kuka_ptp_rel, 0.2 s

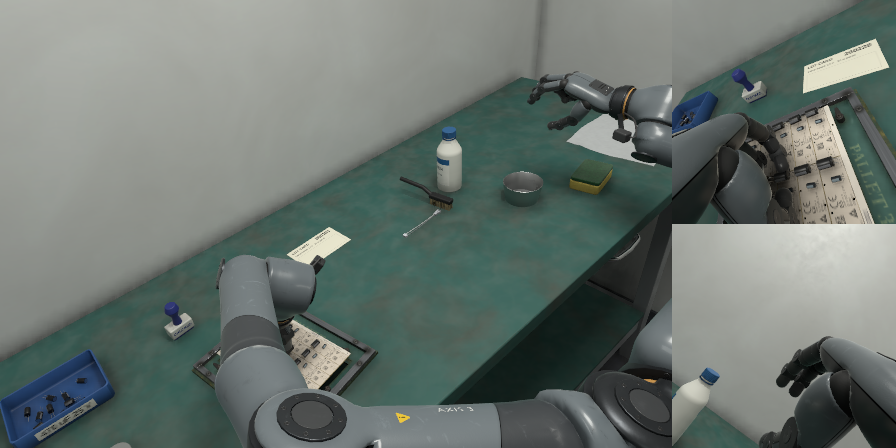R joints -20 67 25 131 31 -29 43, 558 -392 1105, 76 6 -65, 65 6 76, 50, tips 17 13 123, 27 80 125, 6 80 124, -13 40 66. L joints 100 85 -106 96 -100 56 -114, 601 324 923, -4 -8 -100, -88 -47 8, 6, tips 16 -30 108, 25 -60 108, 6 -45 64, -14 -43 57. Torso joints 574. Camera 16 528 1607, 68 -44 -59, -62 -77 -14

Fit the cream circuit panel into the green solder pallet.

R: PTP_REL {A1 0.05, A2 0.01, A3 -0.04, A4 0.01, A5 -0.04, A6 -0.04, A7 0.02}
L: PTP_REL {A1 -0.17, A2 -0.26, A3 -0.01, A4 -0.37, A5 0.10, A6 0.06, A7 0.26}
L: GRIP(0.0)
